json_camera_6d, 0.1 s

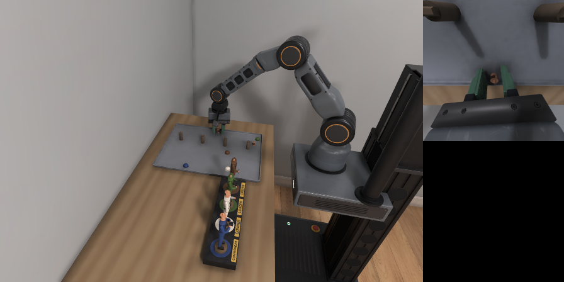R 32 -51 1210, -3 81 58, -100 -3 -2, 29. Base. Camera 683, 3 -81 -58
{"arm": {"position": [0.032, -0.051, 1.210], "rotation": [0.003, 0.579, -0.815, -0.999, -0.026, -0.022], "gripper": 0.029}, "base": [0.000, 0.000, 0.000]}

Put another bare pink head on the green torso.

{"arm": {"position": [0.032, -0.050, 1.212], "rotation": [0.003, 0.580, -0.815, -0.999, -0.026, -0.023], "gripper": 0.029}, "base": [0.000, 0.000, 0.000]}
